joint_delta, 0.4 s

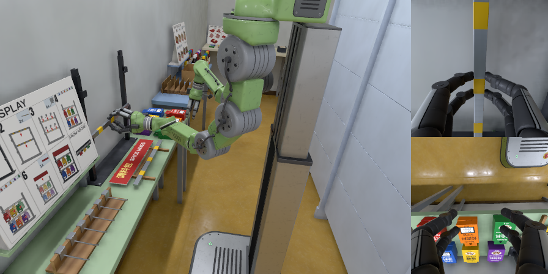R joints 52 -32 65 77 55 -130 -93, 330 -460 120, 17 0 -99, 0 100 0, 79, tips 18 -48 147, 18 47 147, -18 47 147, -18 -47 147. L joints -46 1 25 60 -79 -53 110, 619 -99 200, 100 0 -1, -1 0 -100, 13, tips 18 14 146, 18 -15 146, -18 -15 146, -18 14 146. Torso joints 740. Base. Camera 97 903 698, 10 -88 -47, -99 -14 6

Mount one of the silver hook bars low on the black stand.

R500500500500500500500501t500500500i500501499m500501499r500500500 L500511483488484499525487t500477488i500533481m500533482r500468481 B500500500
